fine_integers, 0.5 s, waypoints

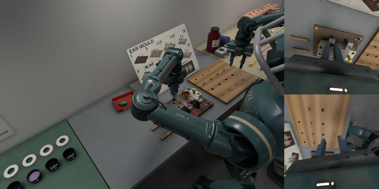R 338 -224 136, 0 0 -100, -96 -30 0, 38. L 444 108 90, 0 -1 -100, 0 -100 1, 14. Base. Camera -76 621 751, 63 -39 -67, -60 -79 -10
33782,-22416,13601,25271,-18615,-20,3810,44445,10825,9050,31303,-23,-22,1396,0,0,0

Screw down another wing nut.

33775,-22422,13646,25272,-18614,-17,3810,43811,9743,10287,31266,58,-70,0,1,-19,-5
